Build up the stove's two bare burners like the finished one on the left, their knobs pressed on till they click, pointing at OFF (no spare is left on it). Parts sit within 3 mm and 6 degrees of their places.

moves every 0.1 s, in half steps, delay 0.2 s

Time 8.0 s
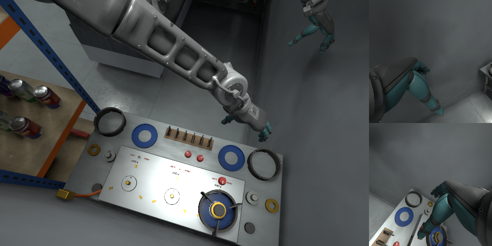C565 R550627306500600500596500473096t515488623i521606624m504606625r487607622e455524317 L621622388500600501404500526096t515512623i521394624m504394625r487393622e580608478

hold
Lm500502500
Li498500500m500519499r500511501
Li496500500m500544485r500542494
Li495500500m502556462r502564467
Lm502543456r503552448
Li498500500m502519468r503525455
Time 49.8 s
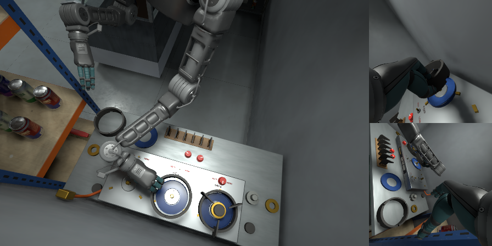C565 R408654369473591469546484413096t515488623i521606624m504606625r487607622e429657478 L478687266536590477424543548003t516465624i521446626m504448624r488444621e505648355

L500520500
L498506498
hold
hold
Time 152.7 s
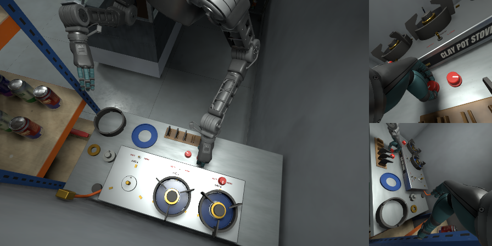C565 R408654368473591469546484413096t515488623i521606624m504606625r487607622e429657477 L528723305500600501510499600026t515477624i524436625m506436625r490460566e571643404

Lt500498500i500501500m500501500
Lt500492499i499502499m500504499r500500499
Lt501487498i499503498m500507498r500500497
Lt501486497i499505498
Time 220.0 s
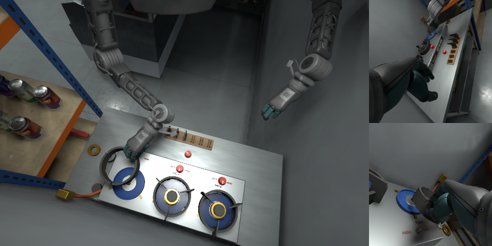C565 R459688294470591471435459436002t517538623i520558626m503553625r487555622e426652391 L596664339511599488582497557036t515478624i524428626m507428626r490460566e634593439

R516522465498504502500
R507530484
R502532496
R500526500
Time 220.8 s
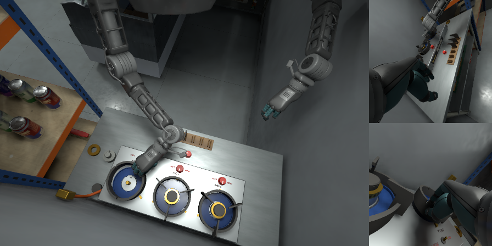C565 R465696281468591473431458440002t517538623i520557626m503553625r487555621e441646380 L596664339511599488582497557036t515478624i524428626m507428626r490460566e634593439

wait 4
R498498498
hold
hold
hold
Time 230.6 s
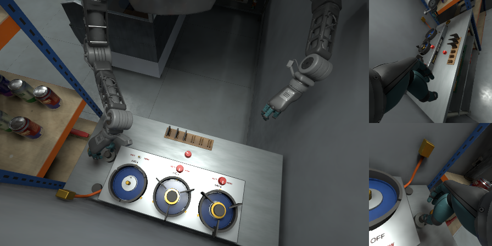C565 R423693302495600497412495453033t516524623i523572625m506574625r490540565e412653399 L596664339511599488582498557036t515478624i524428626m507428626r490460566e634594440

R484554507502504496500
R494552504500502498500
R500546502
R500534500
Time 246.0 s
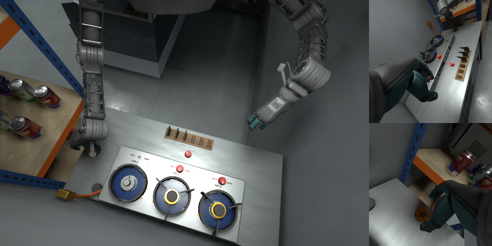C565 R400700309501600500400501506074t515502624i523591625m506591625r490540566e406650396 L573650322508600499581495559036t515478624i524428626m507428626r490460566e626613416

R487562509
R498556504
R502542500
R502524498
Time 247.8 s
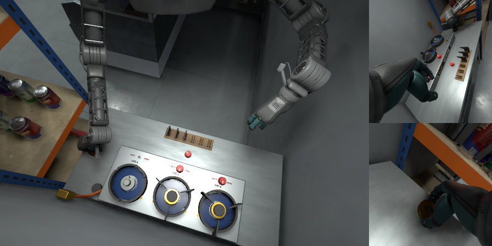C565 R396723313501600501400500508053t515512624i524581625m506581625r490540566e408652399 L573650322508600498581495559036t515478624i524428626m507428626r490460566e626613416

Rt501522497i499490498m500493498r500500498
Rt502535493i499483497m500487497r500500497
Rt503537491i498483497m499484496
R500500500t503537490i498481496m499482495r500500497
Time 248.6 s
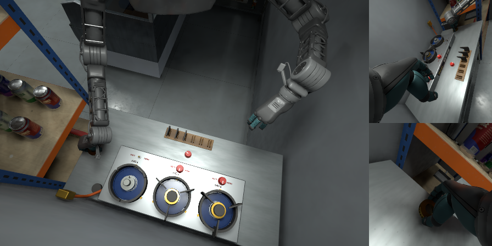C565 R396724313501600501400501508048t515515624i524579625m506579625r490540562e408652399 L574650322508600498581495559036t515478624i524428626m507428626r490460566e626613416

R500494500r500501497
R502484500
R508472492500498500500
R519460483500494500500r500501498
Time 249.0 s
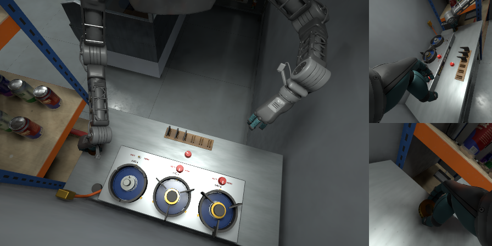C565 R397724313501600501400501508049t515515624i524578625m506579625r490540559e408652399 L574650322508600499581495559036t515478624i524428626m507428626r490460566e626613416

R534448470500488500500
R548440461500484500500
R561440451500480500500r500502499e510492467
R567442446500478500500e514490459
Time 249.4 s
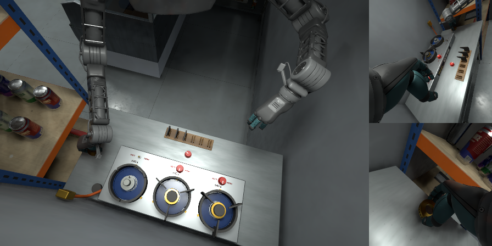C565 R401715310501600501400501503049t515515624i524578625m506579625r490542556e408651398 L573650322508600499581495559036t515478624i524428626m507428626r490460566e626613416

R570440442500478500500e521488455
R571440444500478500500e527486453
R571442444500478498500e529482454
R569444444500476498500e529480452
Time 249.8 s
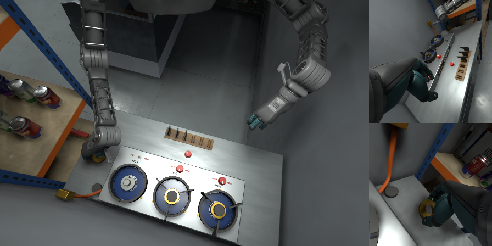C565 R415702299500600501401500487049t515515624i524578625m506579625r490544555e412649389 L574650322508600499581495559036t515478624i524428626m507428626r490460566e626613416

R569442444500476500500e531478450
R569440444500478500500e533476450
R571442444500478500500e535472450 L500500500
R569446446500478500500
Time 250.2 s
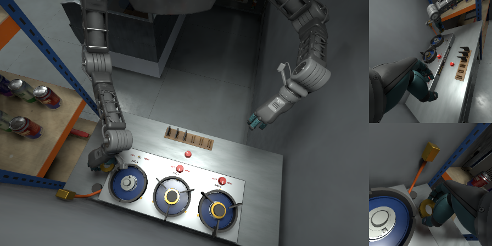C565 R430690287500600501405500470049t515515624i524578625m506579625r490544555e418645379 L573650322508600499581495559036t515478624i524428626m507428626r490460566e626613416

R561460451500480498500
R550480461500482498500
R534510474500488500500
R521536483498494500500
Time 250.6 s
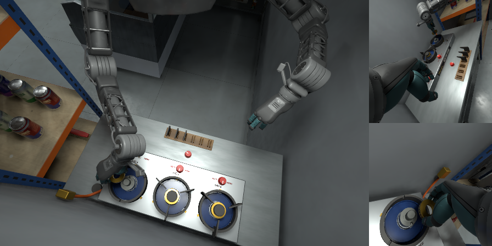C565 R445679275500600501411501455049t515515624i524578625m506579625r490544555e426639368 L574650322508600498581495559036t515478624i524428626m507428626r490460566e626613416

R508550492
R502552498500498500500
R500540500
R500524500
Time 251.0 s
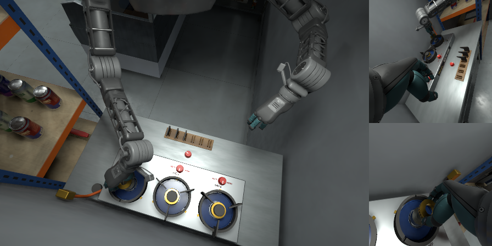C565 R450685271500600501414501450049t515515624i524578625m506579625r490544555e431637366 L574650322508600499581495559036t515478624i524428626m507428626r490460566e626613416

R500510500
hold
hold
hold
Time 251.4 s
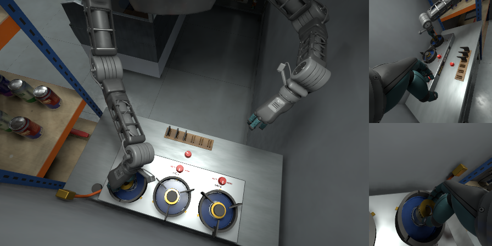C565 R450691271500600501414501449049t515515624i524578625m506579625r490544555e432637366 L574650322508600499581495559036t515478624i524428626m507428626r490460566e626613416

R498502500
R496506500500500502500
R498510500
R500510500
R500510500
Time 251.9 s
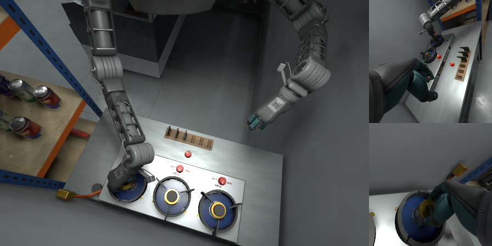C565 R449692271499600501414500449049t515515624i524578625m506579625r490544555e432637367 L573650322508600499581495559036t515478624i524428626m507428626r490460566e626613416

R500510500
R500510498
R500510498
R500508500
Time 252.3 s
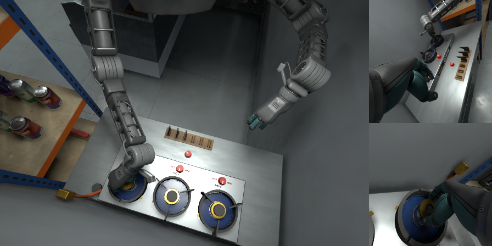C565 R449694271499600501414500449049t515515624i524578625m506579625r490544555e432637367 L573650322508600499581495559036t515478624i524428626m507428626r490460566e626613416

R500508500
R500510500
R500510500
hold
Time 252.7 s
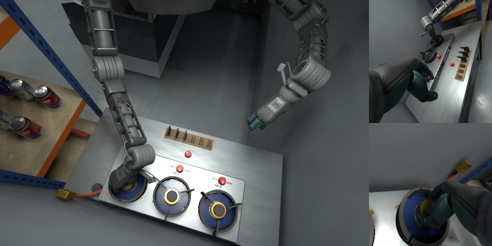C565 R449696271499600501414500449049t515515624i524578625m506579625r490544555e433637366 L573650322508600499581495559036t515478624i524428626m507428626r490460566e626613416

hold
hold
R500500500
hold
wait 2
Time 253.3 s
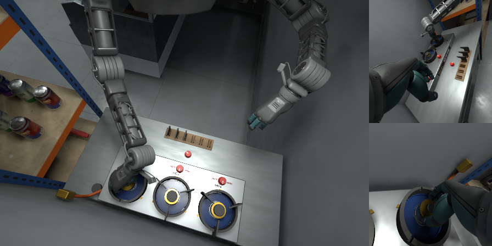C565 R449697271499600501414500449048t515515624i524578625m506579625r490544555e433637366 L573650322508600499581495559036t515478624i524428626m507428626r490460566e626613416

hold
R500502502t501519497i499490499m500490498
Rt500499500i500499500m500499500
R500504502t500498500i500502500m500502500
Rt500496500i500504500m500504500
Rt500490500i500511500m500511500r500499503
Rt500488500i499515500m500513500r500497506
Rt500492500i499508500m500507500r500497506
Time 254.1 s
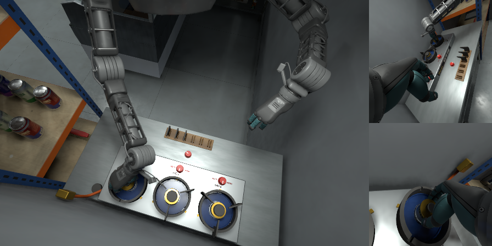C565 R449698271499600501414500449056t515511625i524582625m506582625r490544555e433637366 L574650322508600498581495559036t515478624i524428626m507428626r490460566e626613416

Rt500498500i499501500r500498507
Rt500501500i500497500
Rr500500504
Rt500501500
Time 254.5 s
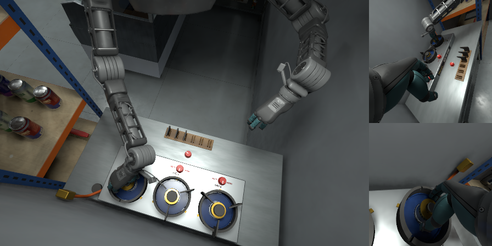C565 R449698271499600501414500449074t515502625i523592626m506591625r490540563e433637367 L574650322508600498581495559036t515478624i524428626m507428626r490460566e626613416

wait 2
R498488500
R498474500
R500464500
R500458500
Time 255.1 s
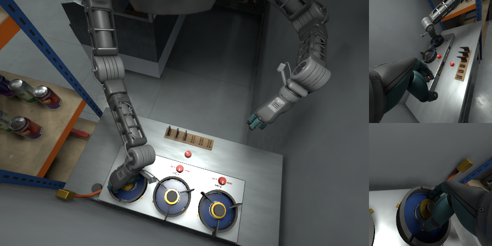C565 R449697271499600501414500449073t515503625i524590626m506591625r490540566e433637367 L574650322508600499581495559036t515478624i524428626m507428626r490460566e626613416

R500462500
R500470500
R500484500
hold
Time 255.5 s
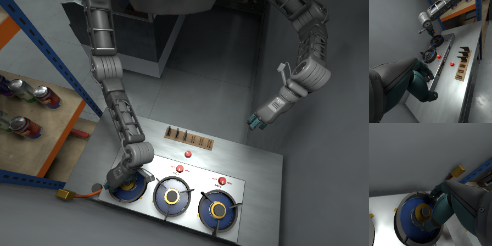C565 R449689271499600501414500449073t515503625i524590626m506591625r490540566e431637367 L573650322508600498581495559036t515478624i524428626m507428626r490460566e626613416

R500500500
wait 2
Re510502503
Re522506507
Re523508509
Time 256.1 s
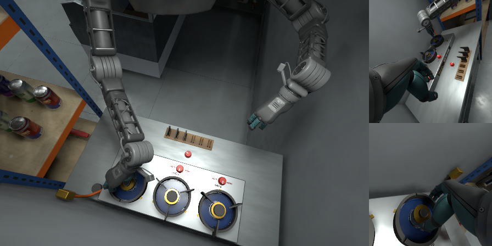C565 R449686271499600501414500449073t515503625i524590626m506591625r490540566e431637367 L573650322508600498581495559036t515478624i524428626m507428626r490460566e626613416

hold
R498500500500500502500
hold
R500500500
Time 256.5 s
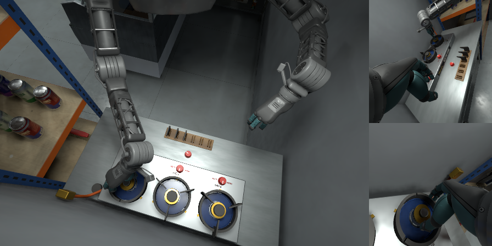C565 R450686271499600501414500449073t515503625i524590626m506591625r490540566e435638368 L574650322508600499581495559036t515478624i524428626m507428626r490460566e626613416

hold
Rt500501500i500498500m500498500
R494502506498502500500t500504500i500496500m500495500
R483502513498504498500i500496500
R464504528494506496500t500504500i500496500m500495500
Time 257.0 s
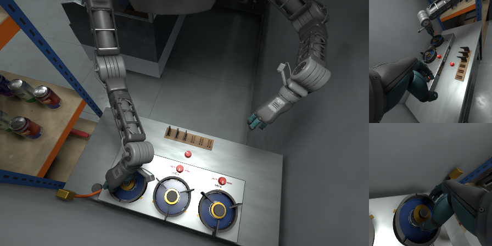C565 R449686271499600501414499449071t515503625i524589626m506590625r490540566e435638368 L573650322508600498581495559036t515478624i524428626m507428626r490460566e626613416

R449506543490508495500t500504500i500496500e441534547
R433510552488512495500e417530551
R419512549486514493500t500505500i500498500m500497500e421526557
R412512529486514493500t499500500m500499500e437520550
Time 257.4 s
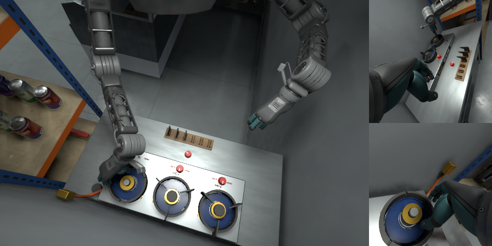C565 R441688278501600495411499454061t515508625i524584626m506584625r490540566e428644375 L574650322508600499581495559036t515478624i524428626m507428626r490460566e626613416

R411512507488514495500t500505500i500497500m500497500e454508531
R409510479488514495500t500499500i500500499m500501500e465496508
R408510459488512495500i500501500
R417514453488510495500t500498500
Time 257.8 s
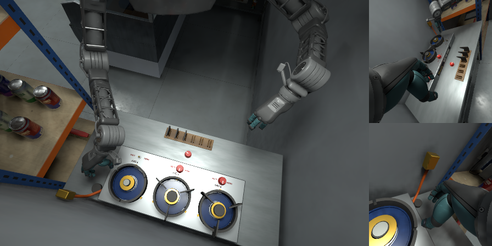C565 R422690282505599485407500464055t515511625i524582626m506582625r490540566e413648385 L573650322508600499581495559036t515478624i524428626m507428626r490460566e626613416

R430522456490510497500
R454538465492508500500
R479550475494504500500
R503564484
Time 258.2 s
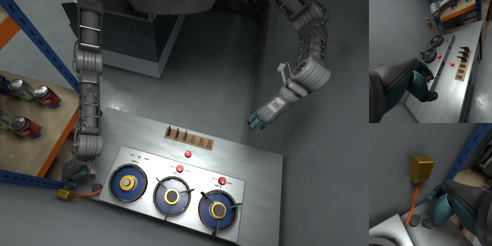C565 R405695272506597477404500472058t515510625i524584625m506584625r490540566e409645381 L573650322508600498581495559036t515478624i524428626m507428626r490460566e626613416

R517572491
R522570493
R520562495
R516546497
